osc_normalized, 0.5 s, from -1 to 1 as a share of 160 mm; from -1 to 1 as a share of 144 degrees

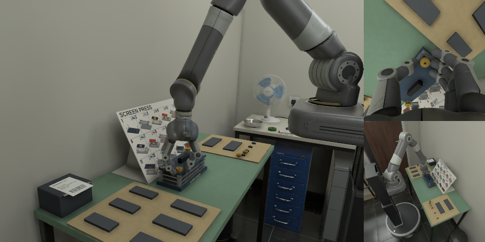R 501 204 96, 4 3 -100, 82 57 5, 30, tips 0 -28 176, 30 25 178, 0 25 178, -30 25 178. Base. Camera 89 968 481, 46 -85 -24, -88 -48 2

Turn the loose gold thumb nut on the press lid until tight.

[0.000, 0.000, 0.000, 0.000, 0.000, 0.000, 0.88, 0.000, 0.076, 0.000, 0.000, -0.075, 0.000, 0.000, -0.076, 0.001, 0.000, -0.073, 0.001, 0.000, 0.000, 0.000]
